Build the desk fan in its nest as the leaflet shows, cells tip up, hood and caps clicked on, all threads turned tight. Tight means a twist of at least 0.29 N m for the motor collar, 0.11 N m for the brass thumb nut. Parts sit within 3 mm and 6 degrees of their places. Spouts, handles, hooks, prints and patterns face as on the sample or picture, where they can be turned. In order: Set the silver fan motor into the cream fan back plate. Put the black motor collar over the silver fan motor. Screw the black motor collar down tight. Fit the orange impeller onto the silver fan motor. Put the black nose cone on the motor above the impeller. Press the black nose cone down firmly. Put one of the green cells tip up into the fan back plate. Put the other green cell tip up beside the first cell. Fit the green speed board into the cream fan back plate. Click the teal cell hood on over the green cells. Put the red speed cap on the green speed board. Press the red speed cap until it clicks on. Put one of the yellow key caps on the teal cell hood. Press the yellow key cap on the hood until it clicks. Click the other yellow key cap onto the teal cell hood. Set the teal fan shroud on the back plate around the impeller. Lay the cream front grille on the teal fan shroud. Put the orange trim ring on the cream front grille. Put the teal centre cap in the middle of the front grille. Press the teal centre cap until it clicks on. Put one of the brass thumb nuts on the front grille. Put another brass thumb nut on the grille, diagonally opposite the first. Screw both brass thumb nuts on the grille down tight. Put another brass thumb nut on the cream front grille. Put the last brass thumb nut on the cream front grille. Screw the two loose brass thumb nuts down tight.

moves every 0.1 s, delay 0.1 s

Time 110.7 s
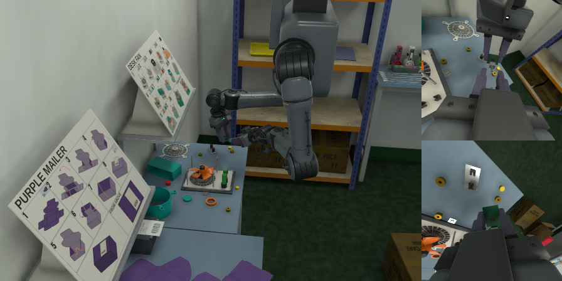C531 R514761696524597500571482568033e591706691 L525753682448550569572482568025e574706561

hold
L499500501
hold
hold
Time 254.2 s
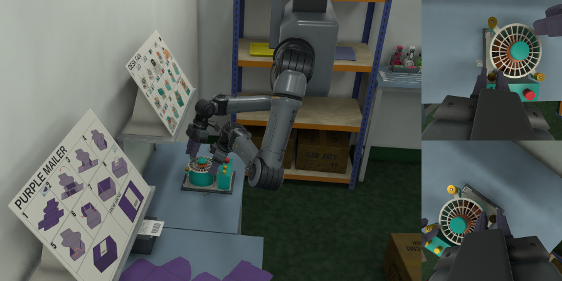C531 R478758658470593477439500579023e582706683 L499759627464593511529500596023e542697534

R501501509
R482500495
R473499483
R482498483
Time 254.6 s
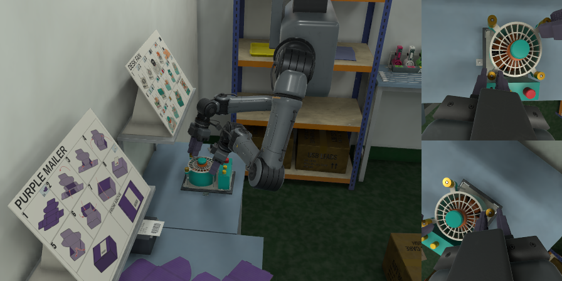C531 R474759657471593477439501579023e577706682 L500759627464593511529500596023e542697534

R499499491
R519501506
R527501517
R518502516
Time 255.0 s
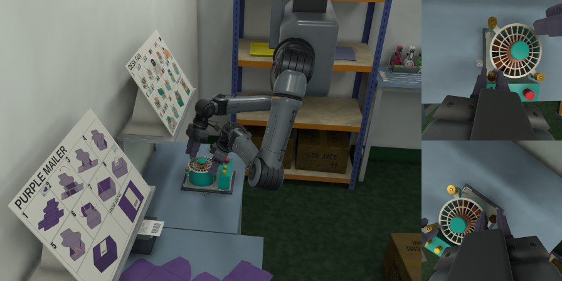C531 R478758658470592477439500579023e582706683 L499759627464593511529500596023e542697534

R502502509
R483500495
R473499484
R482499483
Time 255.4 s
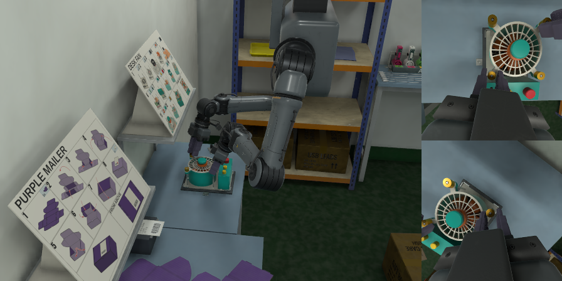C531 R474759657471593477439501579023e577706682 L500759627464593511529500596023e542697534

R498499490
R518500506
R526501516
R515503511
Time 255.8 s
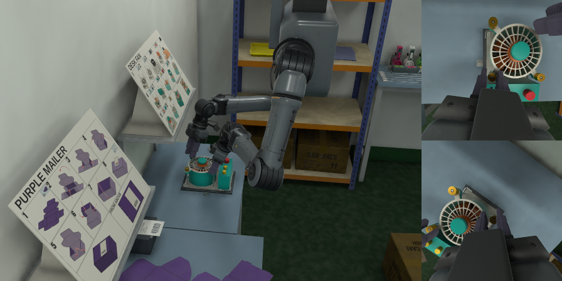C531 R477758658469592477439500579023e581706683 L499759627464593511529500596023e542697534

R496502499
R490500495
R495499498
hold
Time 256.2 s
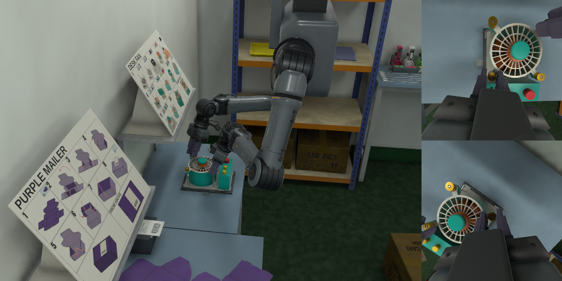C531 R476759657470593477439500579023e579706683 L499759627464593511529500596023e542697533

hold
hold
hold
R500500500500500500493 L500500500500500500493
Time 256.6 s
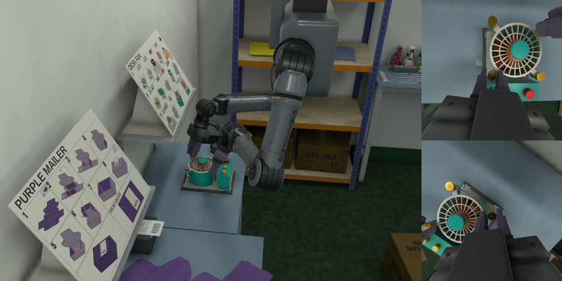C531 R476759658470593477439500579023e579706683 L499759627464593511529500596023e542697534

hold
hold
hold
R500500500500500500493
L500500499500500500493
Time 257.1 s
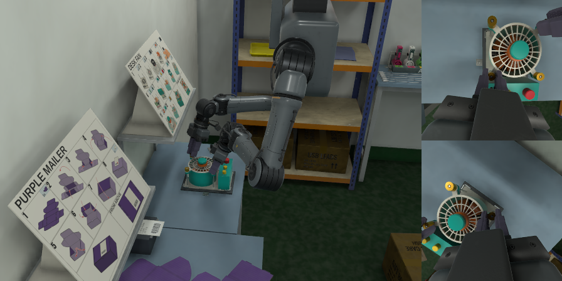C531 R476759658470593477439500579017e579706683 L499759627464593511529500596017e542697534

R500500500500500500493
R500500500500500500504
R500500500500503500500 L500500500500503500500
R500500501500510500500 L500500500500510500500
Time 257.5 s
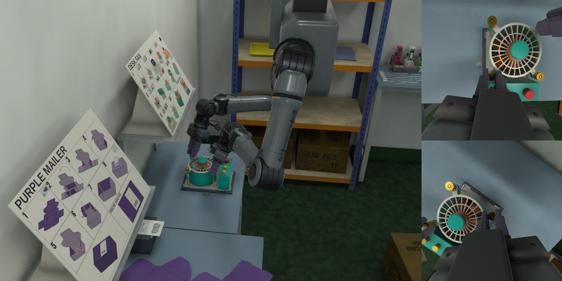C531 R476759658470593477440500580017e580706683 L499759627464593511531500595017e542697533

R500500500500517500500 L500500500500516500500
R500500500500519500500 L500500500500518500500
R500500500500519500500 L500500500500519500500
R500500500500519500500 L500500500500519500500
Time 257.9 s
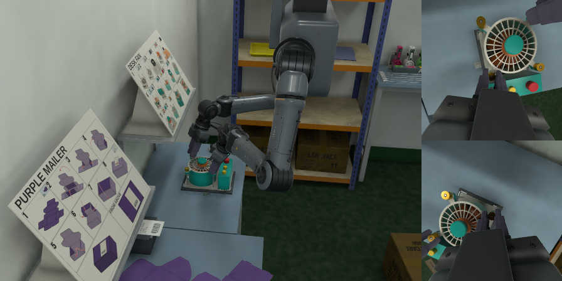C531 R476759658465593486462500593017e581706691 L499759627468593520553500585017e550698532

R500500500500520500500 L500500499500519500500
R500500500500520500500 L500500499500519500500e507502502
R500500500500520500500 L500500499499519500500
R500500500499520500504 L500500499499520501500
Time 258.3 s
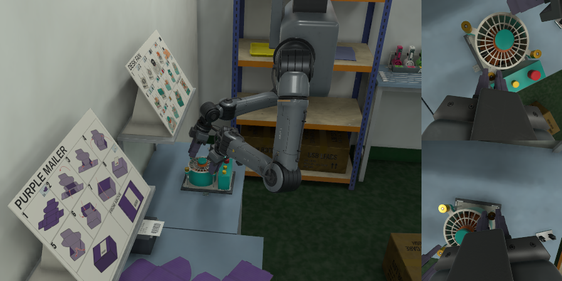C531 R476759658462592498493499600018e578706700 L500759627476593529576499565017e554700534

R500500500499519500500 L500500499499520501500
R500500500500519499500 L500500499499520500500
R500500500500516499500 L500500499499517500500
R500500500500509500500 L499500499500510501504
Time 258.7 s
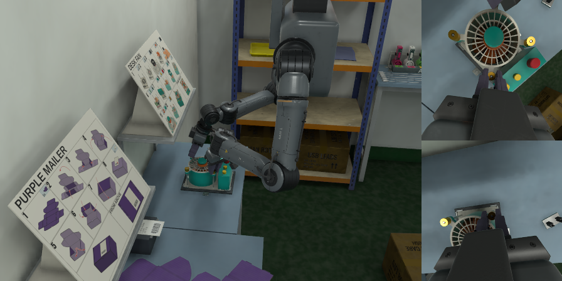C531 R476759658463593506516500599018e571704704 L500759627483593534589499546017e552700536

hold
hold
L499500499499502500500
hold
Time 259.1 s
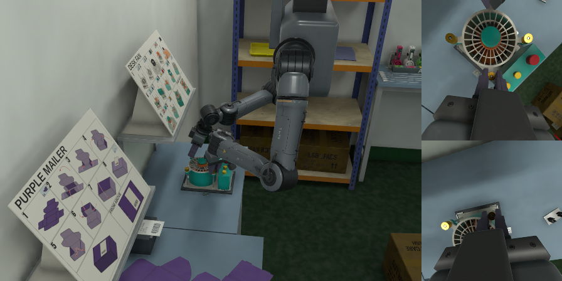C531 R476759658463593507519500598017e570704705 L500759627484593534590499544017e552700536

hold
R500500500500500500528 L499500499500501500525
hold
hold
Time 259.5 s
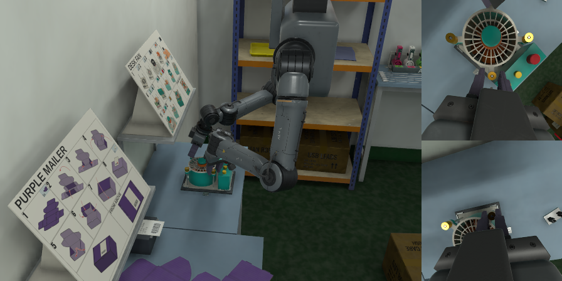C531 R476759658463593507519500598017e570704705 L500759627484593534590499543042e552700536

hold
hold
hold
hold
R500495500 L500496500
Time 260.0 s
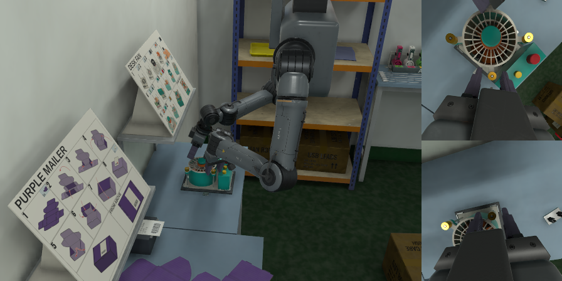C531 R476759658463593507519500598045e570704705 L500759627484593534590499543042e551700536

R500488500 L500490500
R502478503500499500500 L501480499
R506470508500498499500 L502473496
R518477519500496497500 L506477482
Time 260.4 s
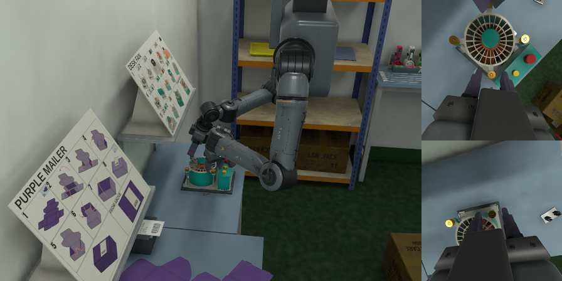C531 R477751659463593507518500598045e571704708 L500752626484592535590500543042e552701538

R530491530501494496500 L511487466499500500500
R537500535501493496500 L517497456
R536502537500492496500 L517501455
R533501535500494496500 L514500459
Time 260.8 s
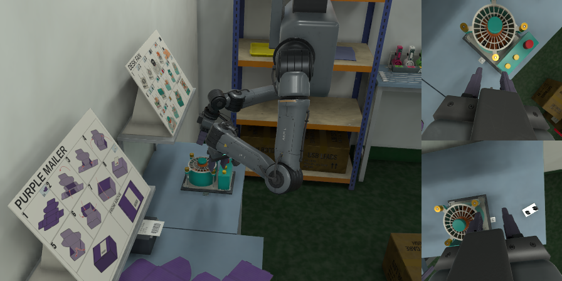C531 R490747673468595504508499600045e592703706 L505747612484593534590500543042e559695524

R530499531500497497500 L512497464
R521497525501498499500 L508496475
R513497516 L505497484
R505498509 L502498493
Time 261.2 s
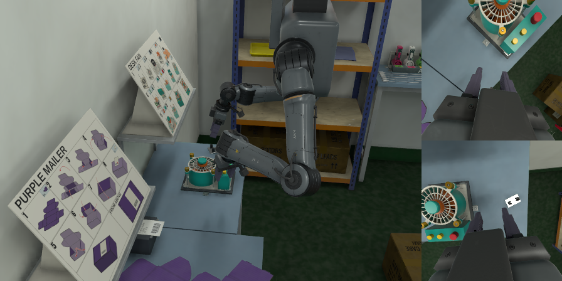C531 R501746685471596502503499600045e607701698 L510746598484593534590500543042e565687512

hold
R500500500
hold
hold
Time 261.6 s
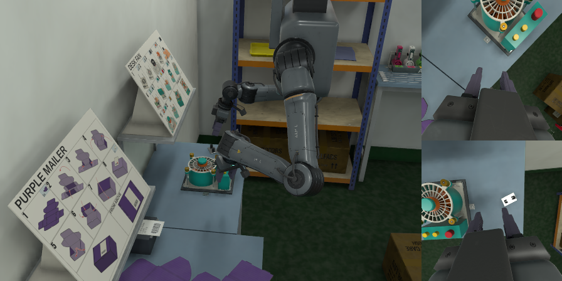C531 R502746686471596503503498600045e607701698 L511746597484593534590500543042e566686511

hold
hold
hold
hold
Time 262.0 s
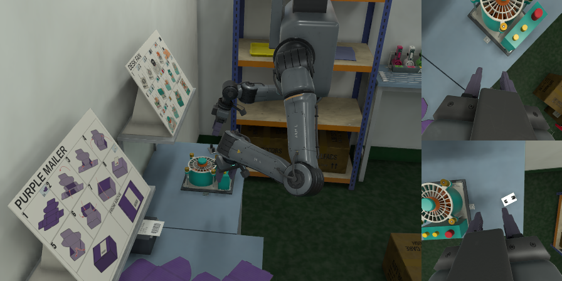C531 R502746686471596503503498600045e607701698 L511746597484593534590500543042e566686511

hold
hold
hold
hold
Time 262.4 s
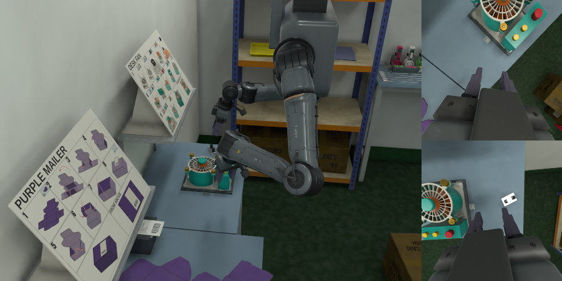C531 R502746686471596503503498600045e607701698 L511746597484593534590500543042e566686511

done
